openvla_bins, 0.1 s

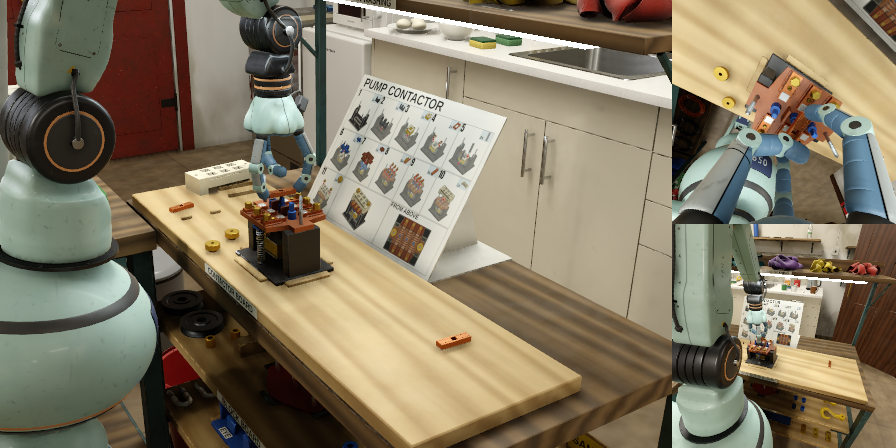R -99 -66 1312, 0 93 36, 55 30 -78, 45, tips 0 19 115, 31 17 148, -32 17 148. Base. Camera 589, 0 -93 -37

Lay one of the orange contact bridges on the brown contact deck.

128 128 127 128 129 131 53 128 128 128 128 128 128 128 128 128 128 128 128
